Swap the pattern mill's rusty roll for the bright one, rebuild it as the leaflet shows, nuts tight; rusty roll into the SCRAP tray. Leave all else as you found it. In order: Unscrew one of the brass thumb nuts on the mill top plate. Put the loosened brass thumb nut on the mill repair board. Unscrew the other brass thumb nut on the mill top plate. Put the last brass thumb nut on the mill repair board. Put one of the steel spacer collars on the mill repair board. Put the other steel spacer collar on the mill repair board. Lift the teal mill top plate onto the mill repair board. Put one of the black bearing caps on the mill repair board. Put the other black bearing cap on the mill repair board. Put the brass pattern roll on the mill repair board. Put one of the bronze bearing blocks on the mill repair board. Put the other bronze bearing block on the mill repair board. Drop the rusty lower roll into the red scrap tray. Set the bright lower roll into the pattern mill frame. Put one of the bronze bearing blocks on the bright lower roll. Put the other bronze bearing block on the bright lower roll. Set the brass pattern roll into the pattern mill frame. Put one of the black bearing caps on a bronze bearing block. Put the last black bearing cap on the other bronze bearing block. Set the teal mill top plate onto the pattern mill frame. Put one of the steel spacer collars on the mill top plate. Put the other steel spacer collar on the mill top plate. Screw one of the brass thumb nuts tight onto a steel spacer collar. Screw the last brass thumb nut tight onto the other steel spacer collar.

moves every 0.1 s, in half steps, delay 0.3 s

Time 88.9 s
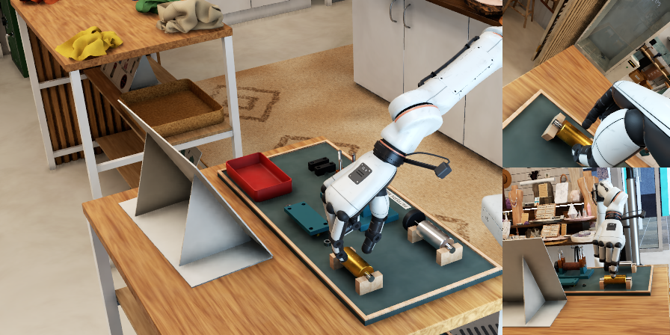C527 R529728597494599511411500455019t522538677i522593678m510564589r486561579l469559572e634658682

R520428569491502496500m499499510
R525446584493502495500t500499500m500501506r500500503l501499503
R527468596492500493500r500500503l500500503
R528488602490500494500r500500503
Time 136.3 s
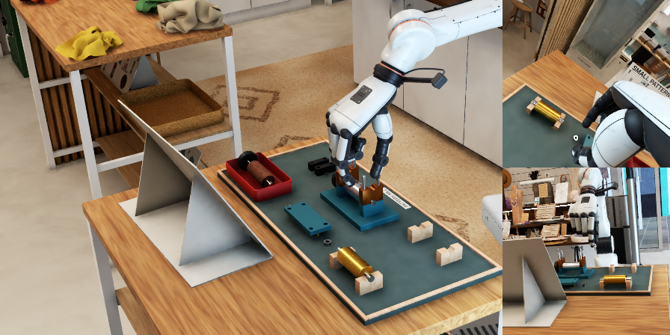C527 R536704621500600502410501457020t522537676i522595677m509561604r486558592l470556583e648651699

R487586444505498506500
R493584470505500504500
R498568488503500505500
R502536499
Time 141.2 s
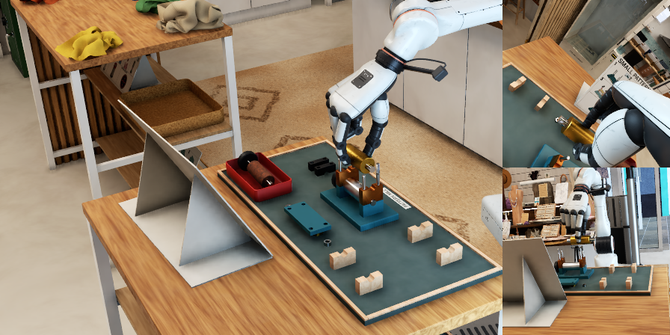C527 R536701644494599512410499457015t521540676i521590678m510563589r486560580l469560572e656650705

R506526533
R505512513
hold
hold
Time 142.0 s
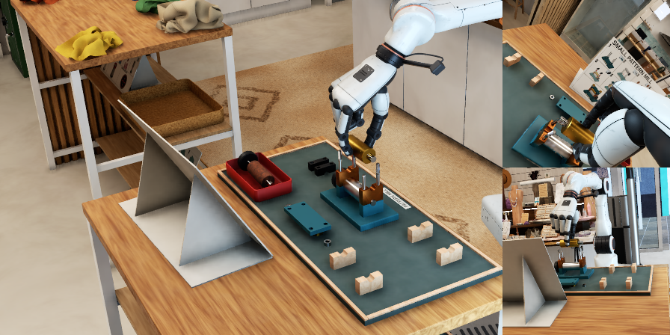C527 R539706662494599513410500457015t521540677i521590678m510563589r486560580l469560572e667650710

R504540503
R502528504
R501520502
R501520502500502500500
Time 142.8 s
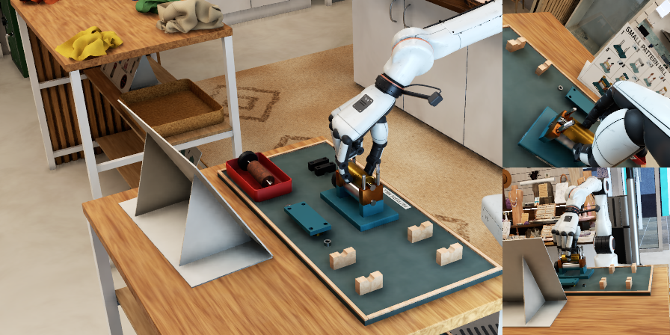C527 R539723662495599513409501458015t521540677i521590678m510563589r486560580l469560572e666650710

R501502502t502524493i504476492r500501499
R501500502t500508498i501492498r500500499
Rt500499500i500501500r500499500
Rt500499500i500501500r500500501
R502494504t500499500i500502500
R504470503t500499500i500502500
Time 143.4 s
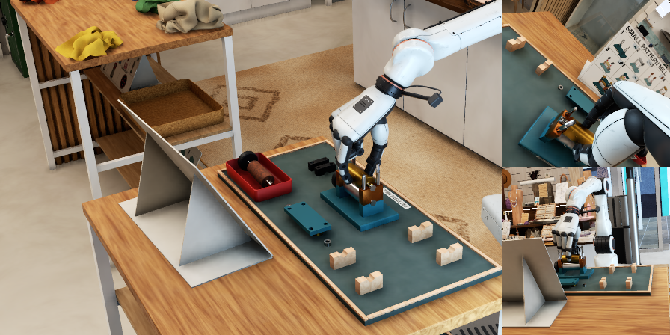C527 R539723662495599513409501458017t521539677i521591678m510563589r486561579l469560572e666650710

R502444504498500501500t500495500i500505500m500499502r500499502l500499502
R500422513t500494500i500506500m500500503r500497504
R495416530497500499500t500499500i500502500m499497510r500496506l501497507
R484440560496498497500t500496500i500505500m499498511r500498508l502496506
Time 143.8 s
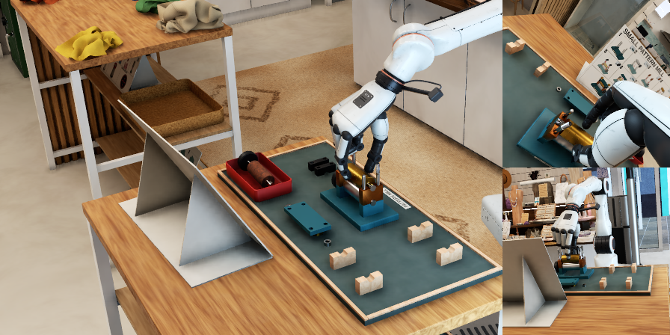C527 R539718662494599513409500458020t521537677i521594678m510563589r486560580l469560572e666650710

R474474588495498496500t500494500i500508500m500498507r500500507l501498507
R468494602494500497500m500500503r500501505l501499505
R468502607495500498500m500500503r500500503l500500504
R470516603496500497500m500502504r500500502
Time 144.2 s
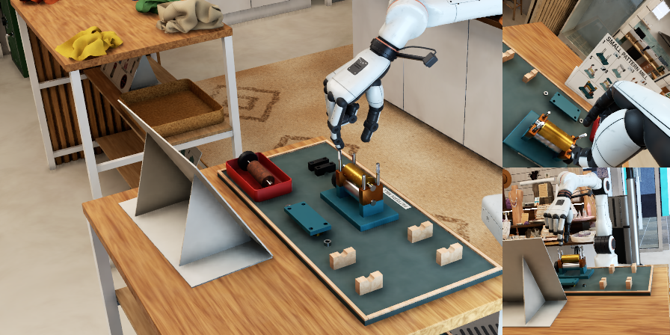C527 R536704671495599510410500457027t521532677i521601678m509560600r486557589l470555579e667650710

R470528599496500497500
R472550589496500497500m500501502
R479570576495500498500
R485588557495500498500
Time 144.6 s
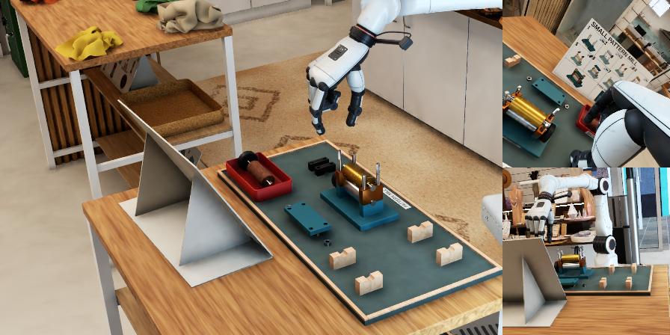C527 R529705693497600506410500457035t521527677i521606678m509561604r486557593l470555584e662650708

R490594537
R497586520499502498500
R500564509497502499500
R501536502
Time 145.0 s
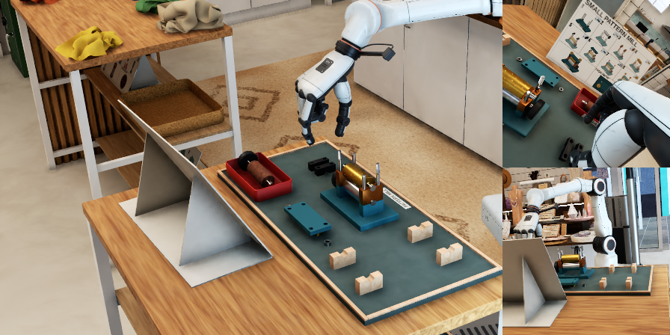C527 R524721707500600501410500456036t521527677i521606678m509562605r486557593l470555584e654650709

R503512501501500502500
hold
hold
hold
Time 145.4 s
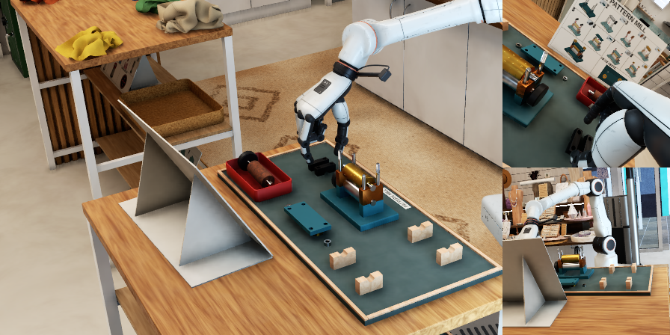C527 R523733709501600499410500457036t521527677i521606678m509562605r486557593l470555584e651650710

hold
R502502499
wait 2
R501502502
hold
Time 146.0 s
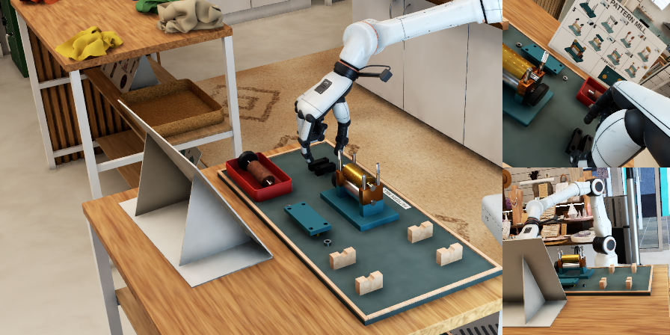C527 R523733709500600500410500456036t521527677i521606678m509562605r486557593l470555584e651650710

hold
R502520504
R502536504t500504500i500497500
R502536504t500506500i500495500
R502524504i500495500
Rt500501500i500495500
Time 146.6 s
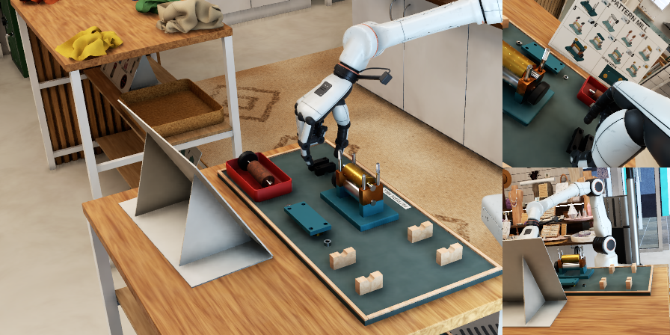C527 R523735709500600500410500456036t521527677i521606678m509562605r486557593l470555584e651650710

R501506502t500499500i500495500
Rt500505499i500496499m500500499
Rt501512498i501491498m500500496r499500497l501501497
Rt502519496i502485496m500499495r500500496l501501496
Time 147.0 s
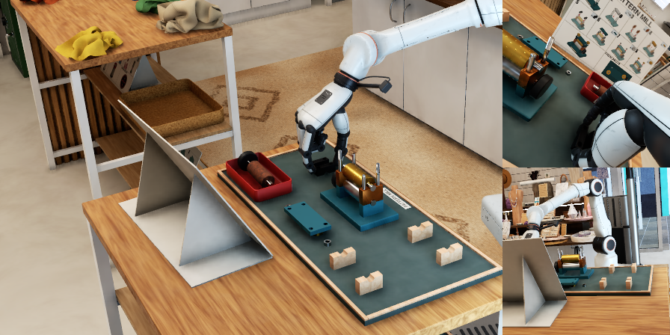C527 R523740709500600500410500456030t521530677i522601678m509562605r486557593l470555584e650650710

Rt502519496i502484497m500500495r500500496
Rt501519496m500500495r500500496l501501496
Rm500500496r500500496
R501498502m500500496r500501496l501501497
R501482502i502483496m500500496r500501496l500501497
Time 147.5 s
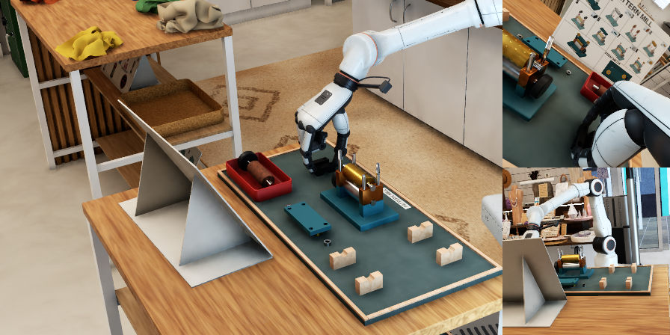C527 R523740709500600500410500456027t521533676i522600678m509562599r486557589l470556580e649650710

R503460501t502517496m500500496r500501496l500501497
R504432498m500500496r499501496l500501497
R503414494
R506404486m500502498r499502498l500501498
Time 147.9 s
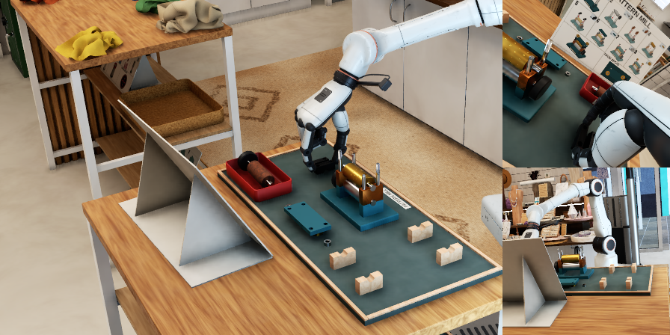C527 R523737709500600500410500456027t521533676i522600678m509562594r486558584l470558576e650650710

R511404474
R514412457
R517424442m500501499r500502499l500500499
R522442425499502498500
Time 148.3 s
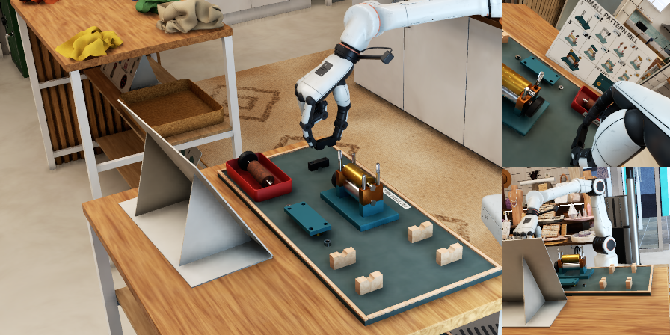C527 R524718706500600500410500457027t521533676i522600678m509563590r486559580l469559573e654650709

R527460416
R527480409
R528496411
R522512430
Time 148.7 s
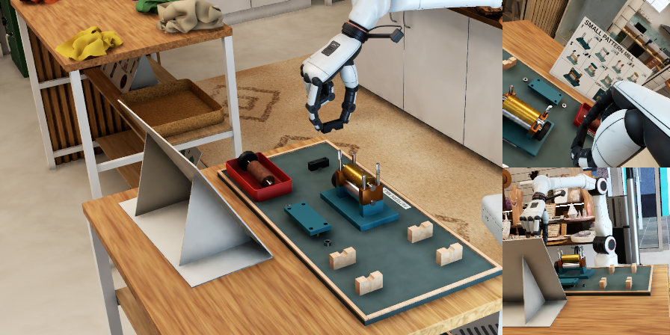C527 R528703692500600500409500458028t521533676i522600678m509564589r486561580l469559572e658650708

R515520456
R508516480
hold
hold
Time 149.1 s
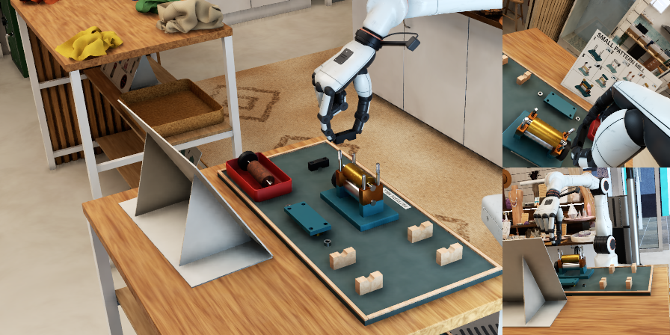C527 R533703675500600501409500458028t522533676i522600678m509564589r486561579l469559572e663650708

hold
hold
R502504504
R502508504501500502500
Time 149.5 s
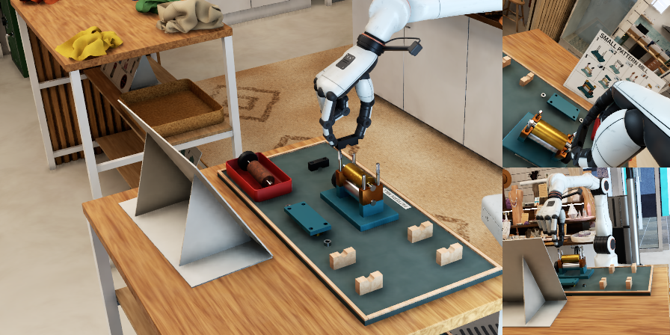C527 R533704673500600500409500458028t522533676i522600678m509564589r486561579l469559572e663650708

R502510504
R504512503
R504512503
R502510504
hold
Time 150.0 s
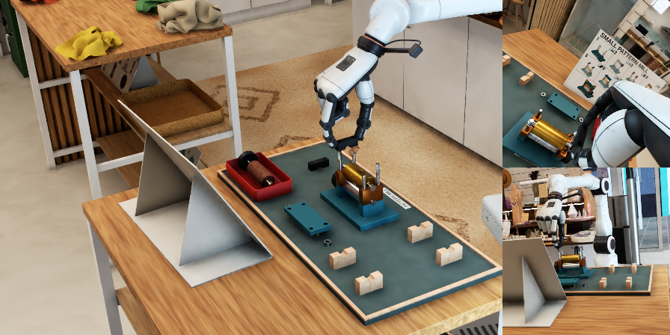C527 R533705673499600501410500457028t522533676i522600678m509564589r486561579l469559572e664650708

hold
hold
R503526501
R503552501
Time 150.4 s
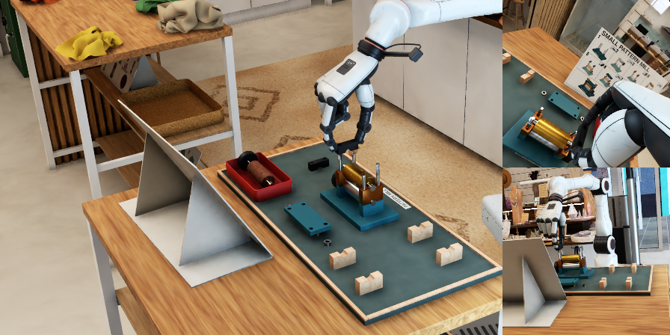C527 R533707673499600501410500457028t522533676i522600678m509564589r486561579l469559572e664650708

R501558502
R502546504
R504526503
hold
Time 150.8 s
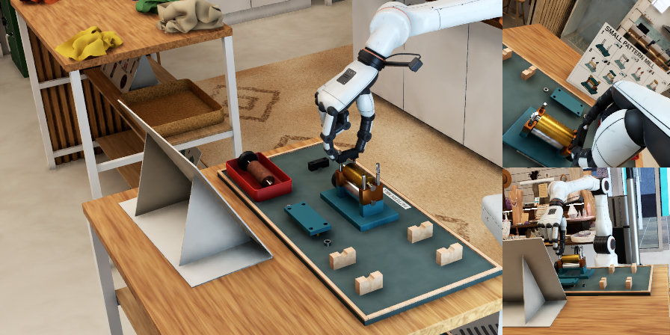C527 R534715673500600501410500457028t522533676i522600678m509564589r486561579l469559572e664650708

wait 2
Rt501509499i501492499
Rt500501500i500499500
Rt500499500i500501500
R501496502t500499500i500501500
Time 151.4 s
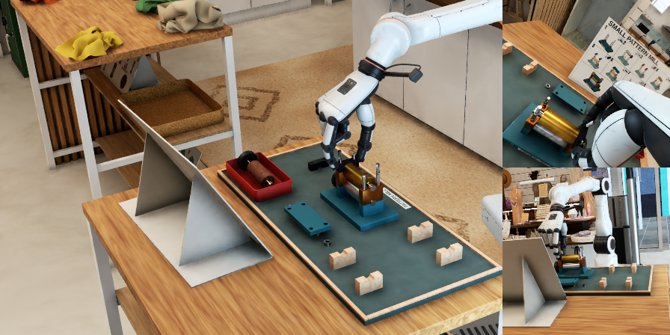C527 R534719673499600501410500457029t521532676i522601678m509564589r486561579l469559572e664650708

R501472502t500498500i500502500
R501444506t500498500i500502500
R493430531t500497500i500503500m500499503r500499502l500499502
R485436557m500499508r500497505l501498505
R476464584499498498500t500498500m500499508r500497509l502496506
R471494601m500500509r500500506l501498507
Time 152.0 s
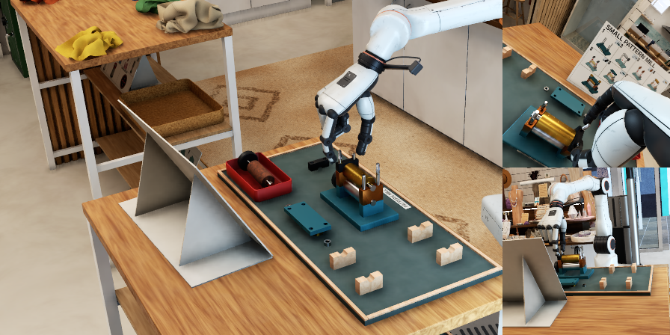C527 R534713674499600501410500457033t521530676i522603678m509564589r486561579l469559572e664650708

R468518604m500499508r500500505
R469530602i499501500m500499506l500500505
R474550593r500500503l501500502
R476566584i500501500m500500502r500500503l501500503
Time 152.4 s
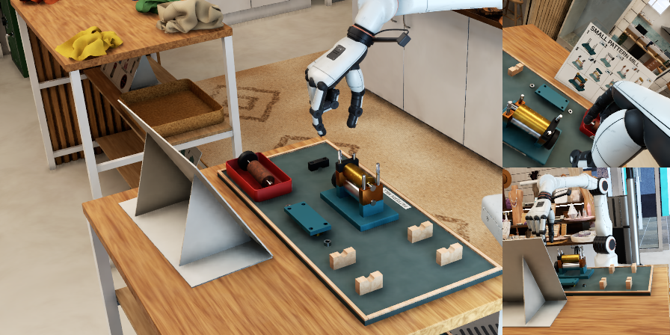C527 R528704690500600500410500457035t521527676i522605678m509563599r486558588l470556579e660650708

R481584564
R489594544r500499502
R497586524
R499566512501500502500r500499501
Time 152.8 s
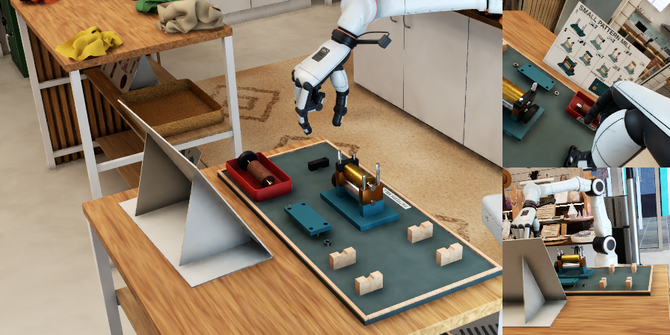C527 R522714710500600500410500456036t521527676i521606678m509562605r486559591l470556583e651650710

R501538502
hold
hold
hold
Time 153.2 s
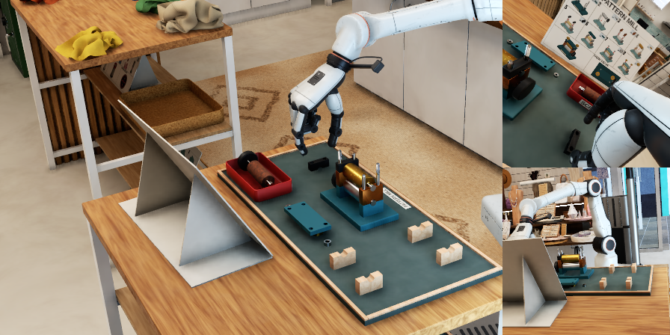C527 R520731716500600499410500456036t521527676i522606678m509562606r486558593l470556585e647651711

R501520502500498500500
R499536503t500503500i500497500
R499538503t500505500i500495500
R501522502t500505500i500495500
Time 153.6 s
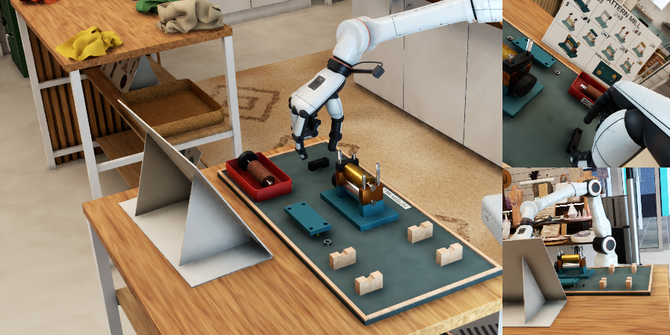C527 R520733716500600500410500456036t521527676i522606678m509562606r486557594l470556585e647651711

R504510503t500504500i500495500
R503506501t500499500i500495500
Rt500502500i500497500
Rt501509498i501491498m500500497r500500497l500500497
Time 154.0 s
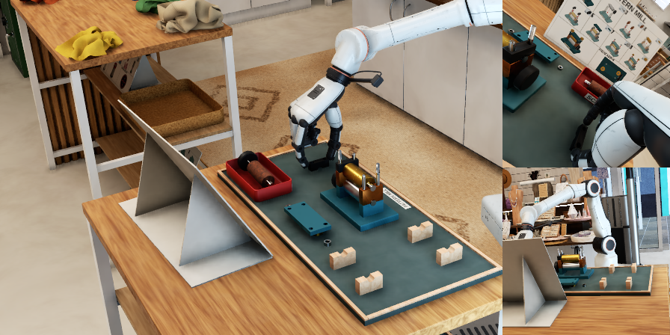C527 R520739716500600500410500455031t521530677i522602678m509562606r486557594l470556585e645651712

Rt501517497i501485497m500499495r500500496l501500496
Rt502518496i502484496r500500496
Rt501518496i502483496m500500495r500500496l501501496
Rm500500495r500500496
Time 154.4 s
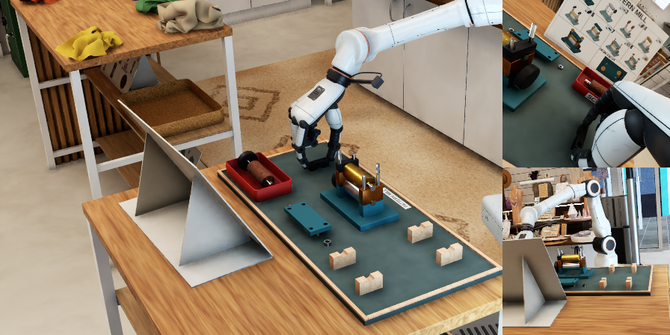C527 R520740716500600500410500456029t521531677i522600678m509562605r486557593l470556584e645651712

R501496502t501518497m500500496r500501496l501501497
R503478501m500500496r500501496l500501497
R503454501i502483496m500500496r499501496l500501497
R504424495m500500496r499501496l500501497
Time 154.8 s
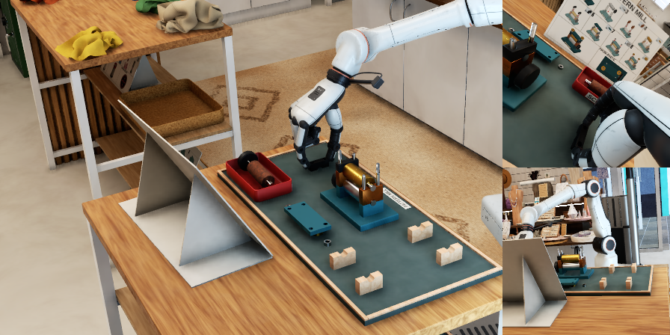C527 R520740716500600500410500456027t521532676i522600678m509561598r486557587l470557579e645651712

R505404488m500501496r499501497l500501497
R511398474
R517404459m500502498r500502498l500501498
R526416441
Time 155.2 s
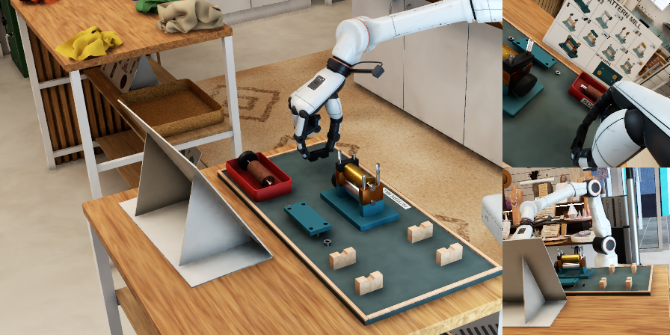C527 R520730715500600500410500456027t521532677i522600678m509561593r486558583l470558575e647651711

R531432425
R534452413
R536468405499502498500
R539484401
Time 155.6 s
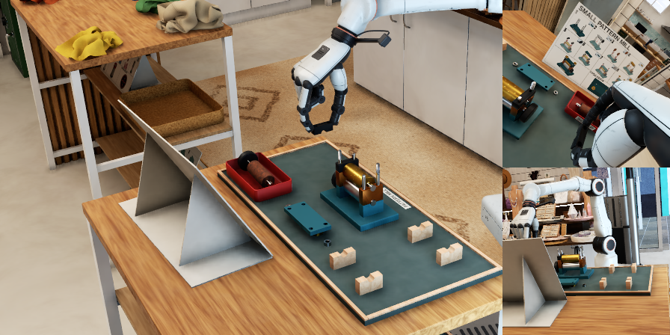C527 R523709707500600500410500456028t521532677i522600678m509563589r486560580l469559572e653650709

R541492400
R540498398
R539500401
R541502400
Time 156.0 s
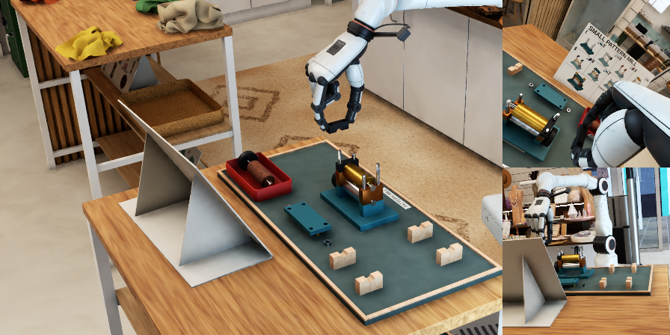C527 R531701686500600501410500457028t521532677i522600678m509564589r486560580l469559572e662650708

R539504406
R530514424497500499500
R522522448
R512516476
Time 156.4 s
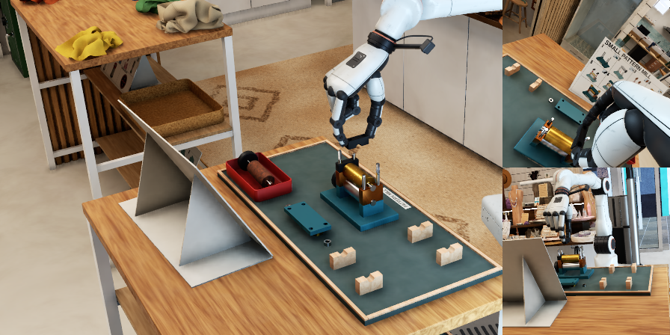C527 R539701663500600501410500457028t521532677i522600678m509564589r486560580l469559572e666650709

hold
hold
hold
hold
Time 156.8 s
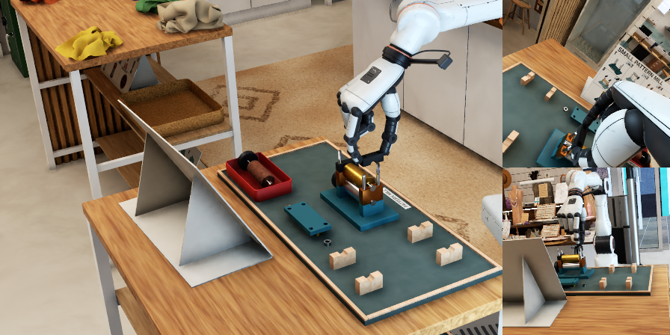C527 R544704650500600501410501457028t521532677i522600678m509564589r486560580l469559572e667650710

hold
hold
R502502504
hold
R502500504
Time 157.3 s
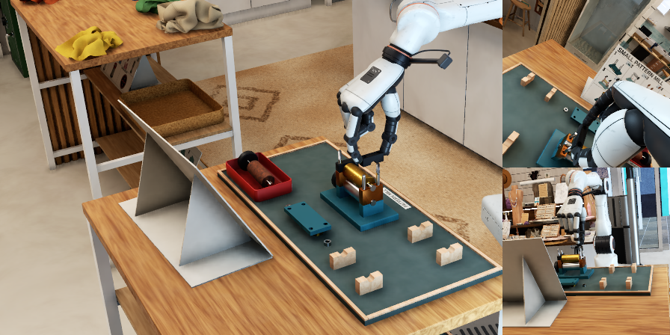C527 R544704651500600500410500457028t521532677i522600678m509564589r486560580l469559572e667650710

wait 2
R501502502501500502500
R499504503
R499508503503500501500
R501510502
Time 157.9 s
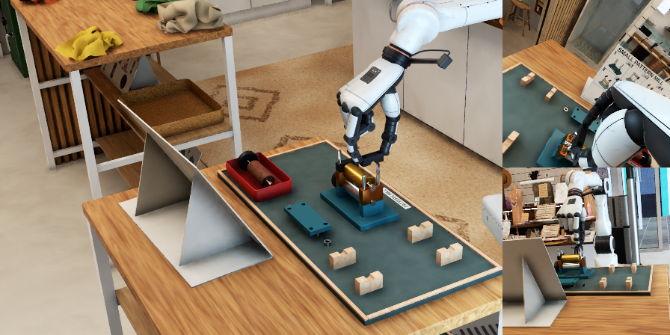C527 R544704651500600500410500457028t521532677i522600678m509564589r486560580l469559572e667650710

R503512501
R502512504
R502508504
hold
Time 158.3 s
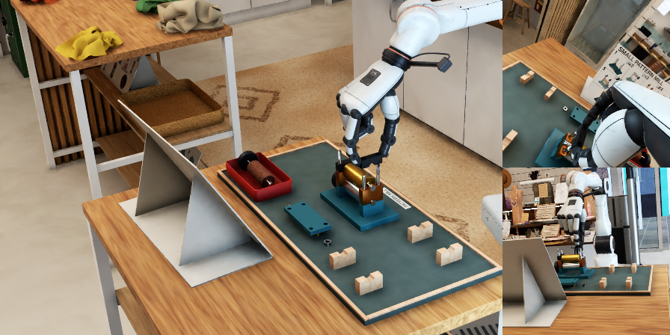C527 R544706651500600502410500457028t521532677i522600678m509564589r486560580l469559572e667650710

hold
R501526502501500502500
R501552502
R504558503503500501500
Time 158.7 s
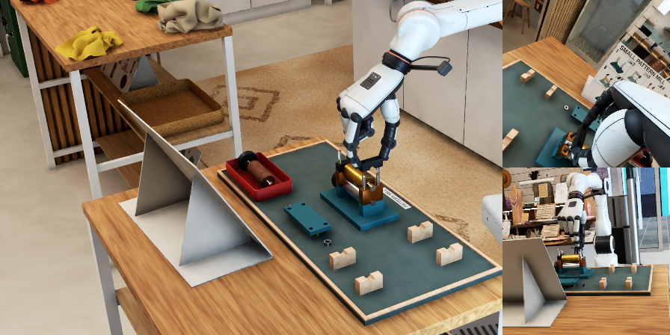C527 R544707651500600502410500457028t521532677i522600678m509564589r486560580l469559572e667650710

R504546503
R504526503501500502500
hold
R502502504
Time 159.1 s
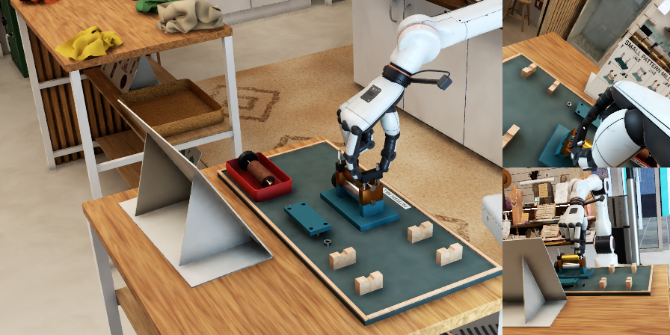C527 R544716651499600503410501457028t522532677i522600678m509564589r486560580l469559572e667650711

hold
Rt501513497i501487497
Rt500505499i500496499
R501500502t500499500i500501500
Rt500499500i500501500
R502496504t500498500i500502500
R502474504t500498500i500502500
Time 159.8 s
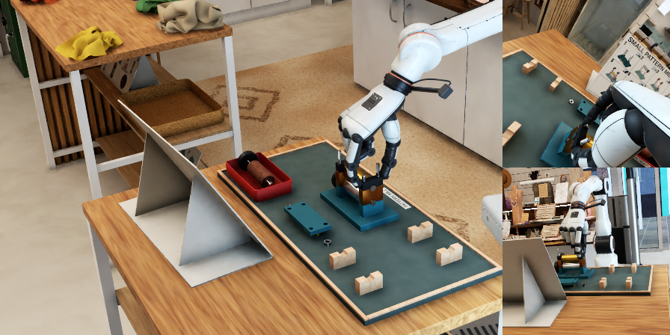C527 R544719651499600503410500457030t522531677i521601678m509564589r486560580l469559572e667650711

R498446501t500496500i500504500
R479432499i500503500m500499504r500499502l500499502
R454436499t500498500m500499508r500496505l501496504
R425462498499500498500m500499508r500498508l500499506
R406488497497500499500m499500509l501499504
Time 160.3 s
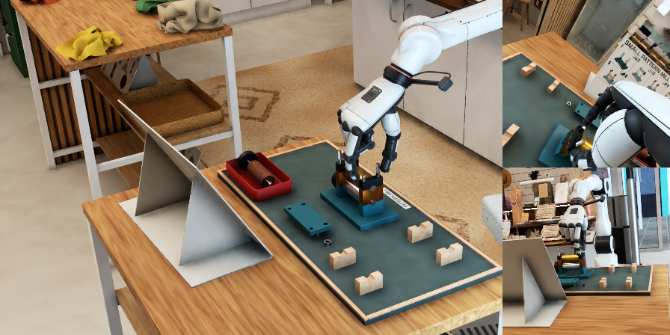C527 R544713651498600503410500457034t521528677i521604678m509564589r486560580l469559572e667650711

R401506495m499500508r500500503l500501505
R403518496498500501500m500500506r500500503l500501504
R422546498496500502500r500500503l500500504
R444576500r500500503
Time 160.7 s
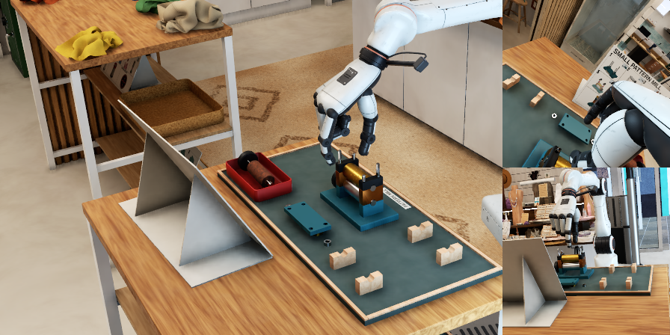C527 R529703650499600503410501457036t522526677i521606678m509562599r486558587l469557578e653650705

R465594502r500500503
R480596501496502502500r500500503l501499501
R492584502
R499564503l501499501
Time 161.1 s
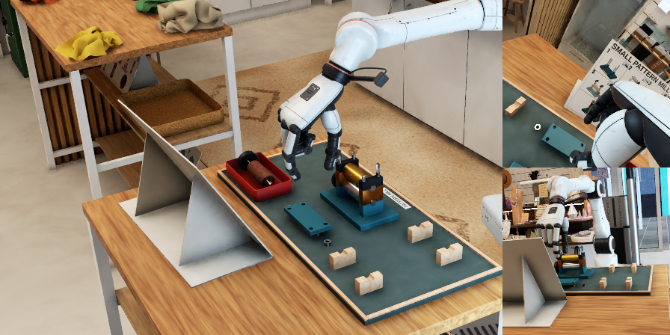C527 R511713648501600502410501457036t522526677i521606678m509562605r486557591l469557583e637653700

R502536504
hold
hold
hold
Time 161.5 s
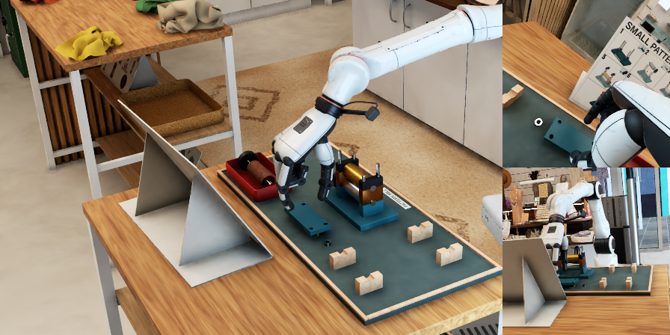C527 R508730648501600500410501457036t522526677i521606678m509562605r486557594l470556584e634654699

R501522502
R501540502500498500500t500503500i500498500
R501538502t500506500i500496500
R501522502i500496500
